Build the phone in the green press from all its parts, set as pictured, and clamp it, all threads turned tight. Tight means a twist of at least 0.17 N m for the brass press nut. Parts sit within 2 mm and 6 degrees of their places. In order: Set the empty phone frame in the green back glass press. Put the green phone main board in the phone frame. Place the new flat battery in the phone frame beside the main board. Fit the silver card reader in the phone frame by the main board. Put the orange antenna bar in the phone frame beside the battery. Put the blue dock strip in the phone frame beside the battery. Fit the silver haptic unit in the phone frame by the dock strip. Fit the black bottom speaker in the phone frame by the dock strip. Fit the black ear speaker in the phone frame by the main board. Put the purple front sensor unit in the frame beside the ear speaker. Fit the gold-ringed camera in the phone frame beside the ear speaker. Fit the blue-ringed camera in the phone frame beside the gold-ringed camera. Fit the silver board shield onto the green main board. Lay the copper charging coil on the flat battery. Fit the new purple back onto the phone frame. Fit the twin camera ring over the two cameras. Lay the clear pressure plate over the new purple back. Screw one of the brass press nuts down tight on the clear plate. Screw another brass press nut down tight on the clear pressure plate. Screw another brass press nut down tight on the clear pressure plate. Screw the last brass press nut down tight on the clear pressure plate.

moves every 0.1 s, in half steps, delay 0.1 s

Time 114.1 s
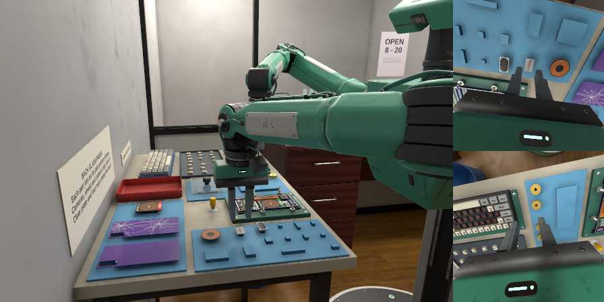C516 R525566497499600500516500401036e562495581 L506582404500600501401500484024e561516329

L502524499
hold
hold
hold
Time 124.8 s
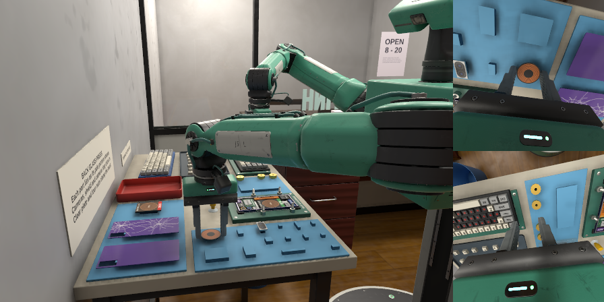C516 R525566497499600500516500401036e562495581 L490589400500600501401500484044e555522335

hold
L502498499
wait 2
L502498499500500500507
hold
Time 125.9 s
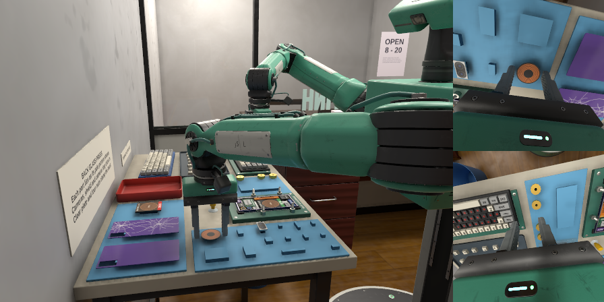C516 R525566497499600500516500401036e562495581 L490589400500600500401500484050e555522335

hold
hold
hold
hold
L502508499
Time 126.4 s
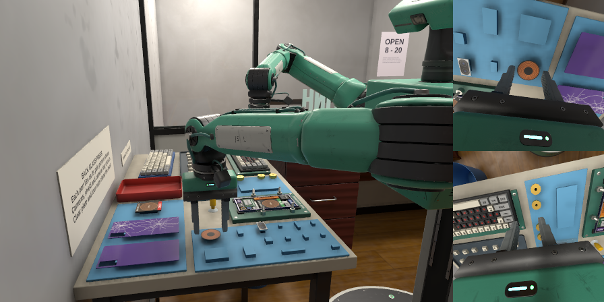C516 R525566497499600500516500401036e562495581 L490587400500600501401500484050e556521335

L504518499e497506503
L504516499
hold
L502498499
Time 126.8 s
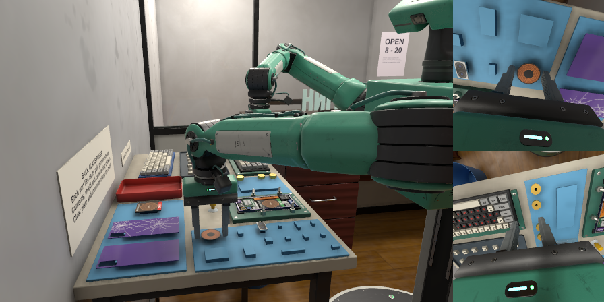C516 R525566497499600500516500401036e562495581 L490589400500600500401500484050e556522335

L502498499500500500497
hold
L502498499500500500497
hold
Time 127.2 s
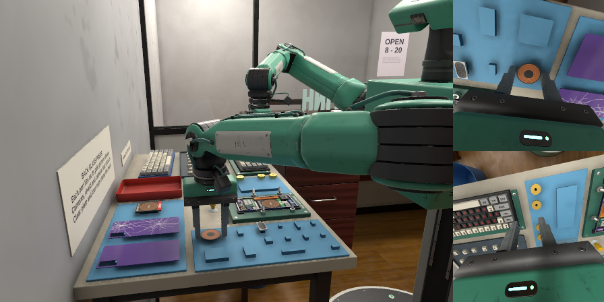C516 R525566497499600500516500401036e562495581 L490589400500600500401500484047e555522335

L502498499500500500497
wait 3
L502484499
L502470499
L504456501
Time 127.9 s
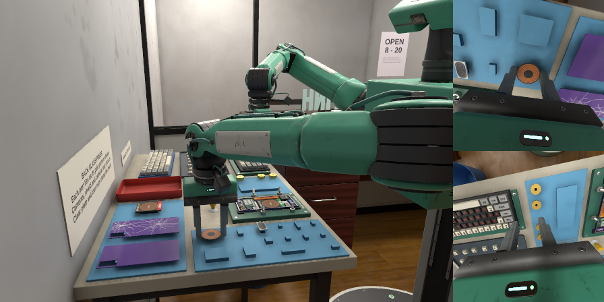C516 R525566497499600500516500401036e562495581 L490589400500600500401500484043e555522335

L510454508
L522464521
L538482535e500484506
L553494552e498484509
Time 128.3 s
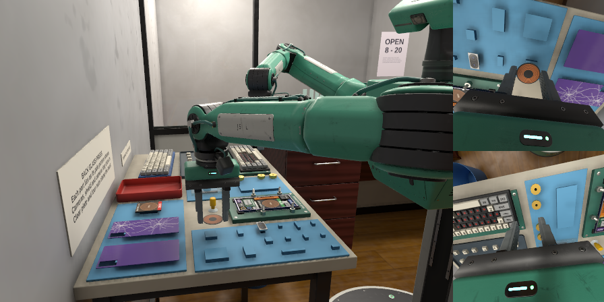C516 R525566497499600500516500401036e562495581 L492580402500600500401500484043e556518335

L564496562
L569498566
L570500568
L569500566e488490524
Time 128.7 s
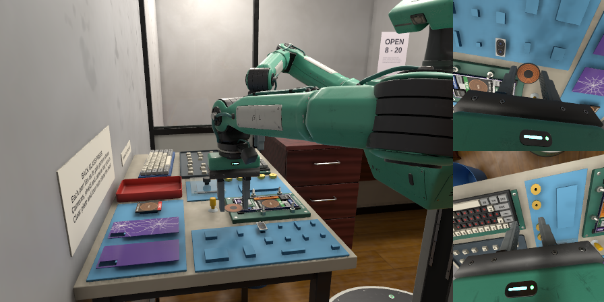C516 R525566497499600500516500401036e562495581 L504580414500600500401500484043e556515337

L569498566e487484528
L569498566
L564498562
L553502550
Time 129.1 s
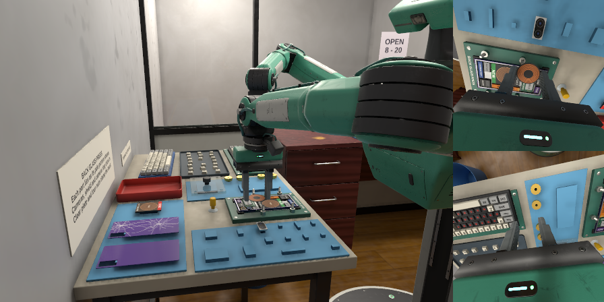C516 R525566497499600500516500401036e562495581 L519580428500600500401500484043e553512343

L538508535
L522520519
L510530506
L504530499
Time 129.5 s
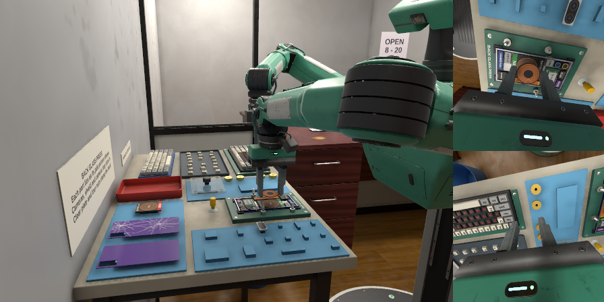C516 R525566497499600500516500401036e562495581 L527582436500600500401500484043e551512347

L501524498
L502512499
hold
hold
